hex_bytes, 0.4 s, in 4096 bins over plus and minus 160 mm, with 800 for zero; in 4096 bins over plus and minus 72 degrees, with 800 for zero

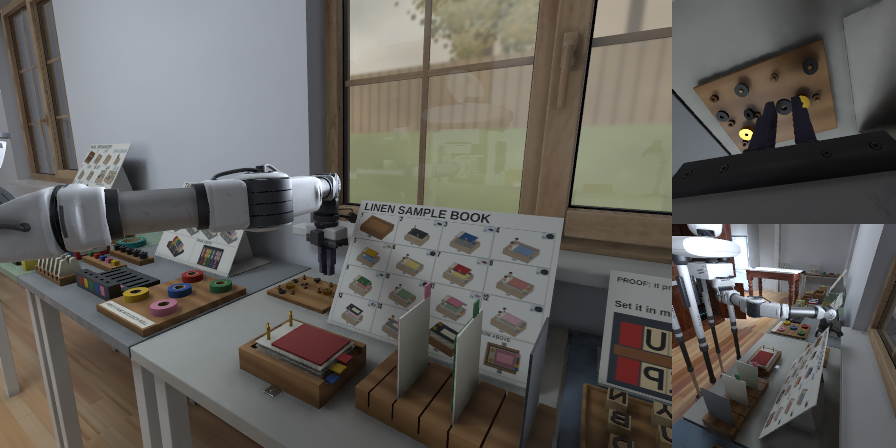R -27 320 914, 0 100 1, 72 1 -69, 19. Base. Camera 392, 0 21 98, 100 1 0

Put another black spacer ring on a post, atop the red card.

48A96F5B37F9808954DDF800800800
